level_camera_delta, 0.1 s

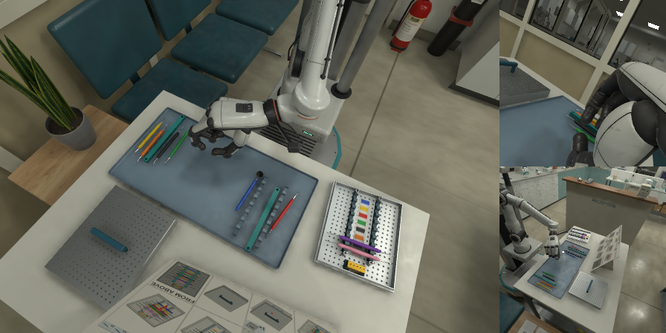R -93 604 364, -53 83 -18, -85 -52 9, 6, tips 25 47 155, 25 86 157, 9 62 105, -14 57 94, -30 55 84. Base. Camera 682, 4 88 47, 100 -4 0

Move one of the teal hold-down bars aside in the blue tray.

R447502534493520477499t500500500i500500500m500500500r500500499l500500500 B500500500
